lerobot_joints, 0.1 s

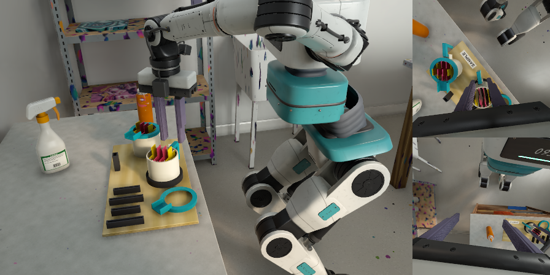R joints 148 32 -108 99 -41 98 -117, 349 -132 1048, 0 0 -100, 0 100 0, 128. L joints 124 45 -124 106 112 -75 116, 445 223 820, -1 -3 -100, -90 43 -1, 35. Torso joints 198. Base. Camera 420 1037 1239, -6 -88 -47, -99 9 -4
{"right_j1.pos": 147.6, "right_j2.pos": 31.8, "right_j3.pos": -108.2, "right_j4.pos": 99.1, "right_j5.pos": -40.8, "right_j6.pos": 97.9, "right_j7.pos": -117.2, "right_grip.pos": 100, "left_j1.pos": 123.7, "left_j2.pos": 44.8, "left_j3.pos": -123.6, "left_j4.pos": 105.7, "left_j5.pos": 112.0, "left_j6.pos": -75.4, "left_j7.pos": 115.5, "left_grip.pos": 28, "t1.pos": 198.3, "forward.pos": 0.0, "left.pos": 0.0, "turn_left.pos": 0.0}

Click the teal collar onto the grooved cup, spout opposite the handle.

{"right_j1.pos": 147.6, "right_j2.pos": 31.7, "right_j3.pos": -108.2, "right_j4.pos": 99.1, "right_j5.pos": -40.8, "right_j6.pos": 97.9, "right_j7.pos": -117.2, "right_grip.pos": 100, "left_j1.pos": 125.8, "left_j2.pos": 51.4, "left_j3.pos": -123.6, "left_j4.pos": 105.6, "left_j5.pos": 110.7, "left_j6.pos": -79.8, "left_j7.pos": 107.3, "left_grip.pos": 59, "t1.pos": 198.2, "forward.pos": -0.2, "left.pos": 0.0, "turn_left.pos": 0.0}
